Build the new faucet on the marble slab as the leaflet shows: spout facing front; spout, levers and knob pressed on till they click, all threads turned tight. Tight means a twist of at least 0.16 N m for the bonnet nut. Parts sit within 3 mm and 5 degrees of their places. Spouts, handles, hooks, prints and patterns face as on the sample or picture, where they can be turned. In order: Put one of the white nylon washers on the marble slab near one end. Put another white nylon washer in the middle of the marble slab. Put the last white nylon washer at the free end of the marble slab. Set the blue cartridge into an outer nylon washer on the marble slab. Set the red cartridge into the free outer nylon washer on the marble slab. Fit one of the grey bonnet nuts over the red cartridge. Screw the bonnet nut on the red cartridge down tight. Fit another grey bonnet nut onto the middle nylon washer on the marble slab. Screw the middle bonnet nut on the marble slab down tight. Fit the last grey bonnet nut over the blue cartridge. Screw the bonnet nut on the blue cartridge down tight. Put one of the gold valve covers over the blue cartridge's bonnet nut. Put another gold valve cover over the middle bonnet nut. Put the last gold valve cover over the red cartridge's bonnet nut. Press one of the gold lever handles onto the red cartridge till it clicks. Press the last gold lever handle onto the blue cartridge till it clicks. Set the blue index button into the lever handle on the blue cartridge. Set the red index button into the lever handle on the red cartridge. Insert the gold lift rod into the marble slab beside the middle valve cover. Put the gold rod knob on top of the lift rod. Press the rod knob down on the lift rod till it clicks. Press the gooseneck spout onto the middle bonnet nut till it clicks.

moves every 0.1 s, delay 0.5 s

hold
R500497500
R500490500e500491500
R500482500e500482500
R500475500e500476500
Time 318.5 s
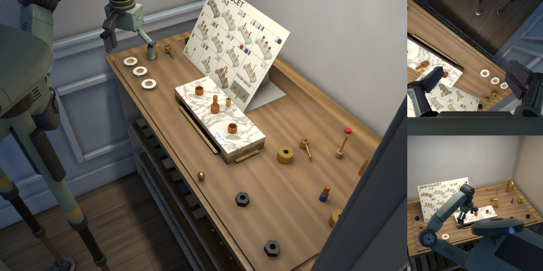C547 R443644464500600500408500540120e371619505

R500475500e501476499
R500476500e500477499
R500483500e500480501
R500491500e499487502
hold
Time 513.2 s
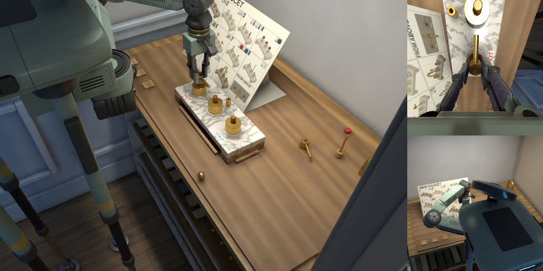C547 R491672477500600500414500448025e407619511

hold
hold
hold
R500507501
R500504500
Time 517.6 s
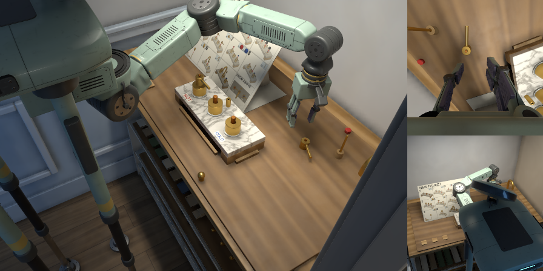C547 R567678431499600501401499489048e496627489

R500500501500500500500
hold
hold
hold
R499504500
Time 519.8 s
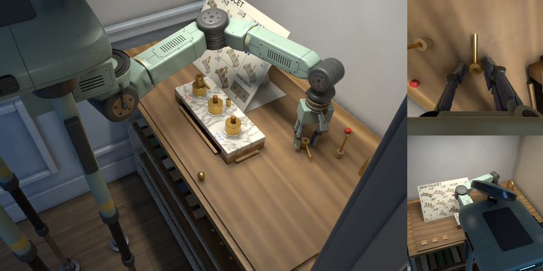C547 R572697429500600500400500494036e502637486

hold
hold
hold
R500494500
R499486500500499500500
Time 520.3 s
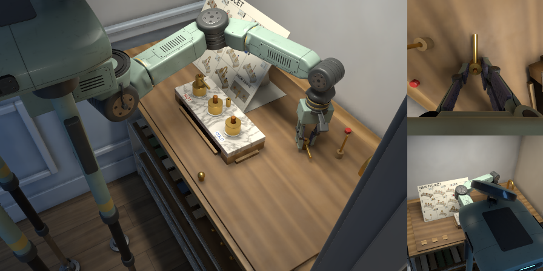C547 R572697429500600500400500494026e502637486

R495473501500497500500
R488463501500494500500
R473460502500492500500
R460463502500490500500
R450469503500489500500
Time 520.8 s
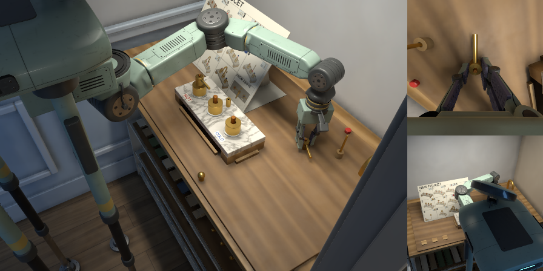C547 R572697429500600500400500494025e502637486

R446473503500489501500
R445476504500489502500
R444476504500488502500
R444477503500488501500e464486518
R444479503500489501500e470500519
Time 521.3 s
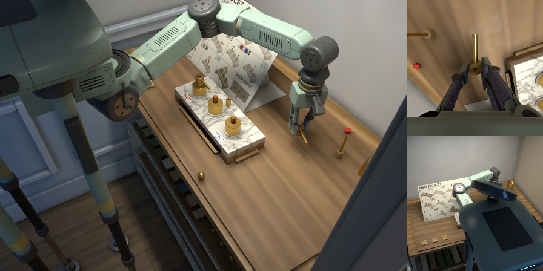C547 R562680430501600500401501483025e495627490

R449484503500490501500e474505517
R458492503499491501500
R472500502499493501500
R486506500500495501500
R496506499
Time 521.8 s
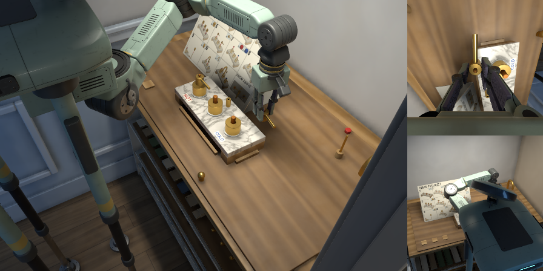C547 R534668432501600500407501464025e477618501

R499504500
hold
hold
hold
hold
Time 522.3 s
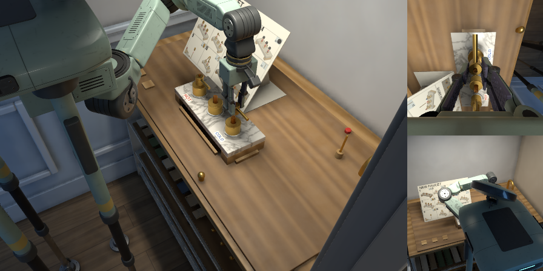C547 R516665433500600500413500451025e466619507

hold
R501505500
R501510499
R501514499499501500500
R500513500
R500509501
R500503500
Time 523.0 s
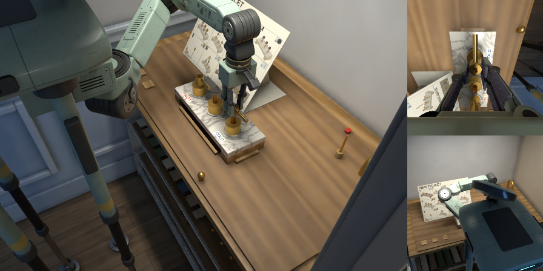C547 R516666433500600500413500451025e466619507

hold
hold
hold
R500503500
R500506500
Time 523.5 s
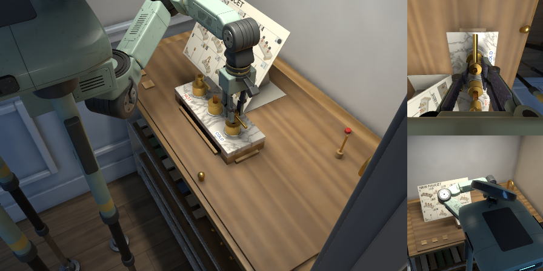C547 R516672433500600500413500452025e467622508

R500510500
R500511500
R500514500
R500516500
hold
hold
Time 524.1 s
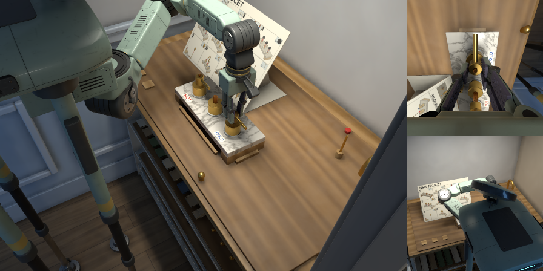C547 R516673433500600500413500452025e467622508

hold
R500508501
R500504501
R500500501
R500497500
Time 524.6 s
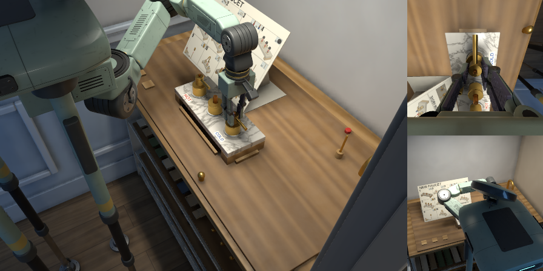C547 R516674433501600500413501452026e467623508

R500496500
hold
hold
R499497500501500501518
hold
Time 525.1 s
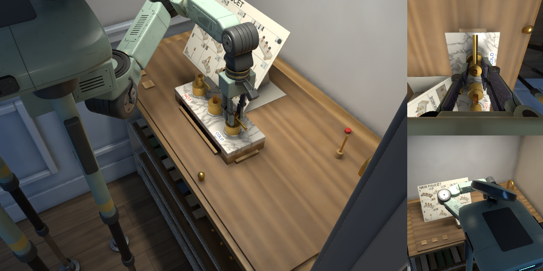C547 R516674433501600499413500452025e467623509

R500498500
hold
hold
hold
hold
hold
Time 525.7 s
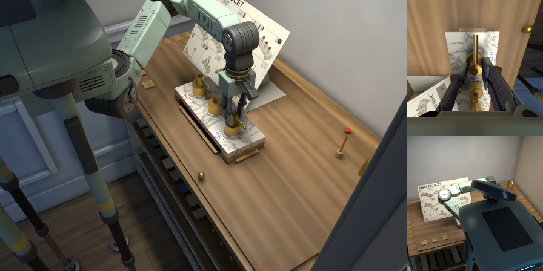C547 R516673433500600500413500452033e467622508

R500495500
R500488501
R502478504
R505472509
R512475521
R519483534
R525491544
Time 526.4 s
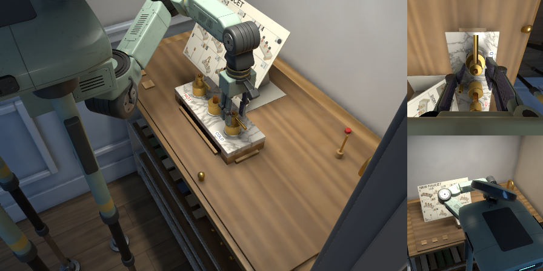C547 R516673433500600500412500452043e467622508

R527495548
R525496545
R521497538
R516498528
R510500517
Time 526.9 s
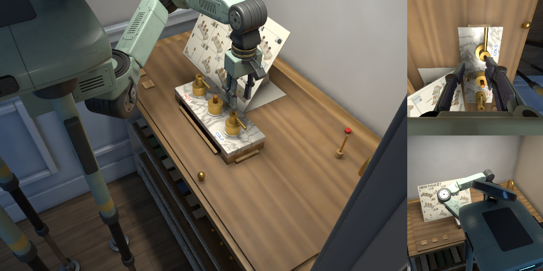C547 R521662441500600500412500452043e464620508

R504500507
hold
hold
hold
B500501500
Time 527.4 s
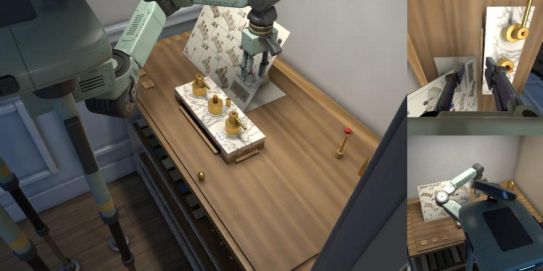C547 R532659461499600500413499452043e462624511

B500506500
B500514500
R500500501 B500522500
B500529500
B500535500
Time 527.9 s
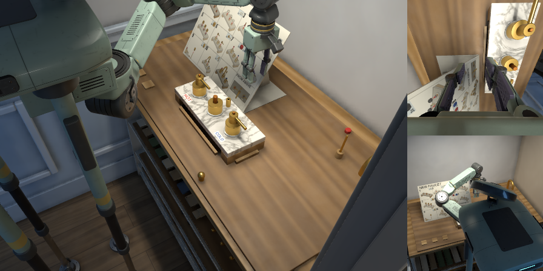C547 R533659463500600500413500452043e462624511

B500539500
B500541500
B500542500
B500541500
B500539500
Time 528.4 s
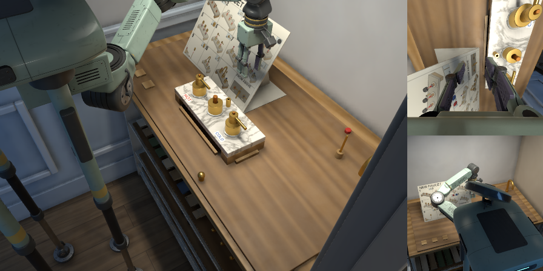C547 R529659471500600501413500452043e458624518

B500537500
B500532500
B500526500
B500519500
B500512500
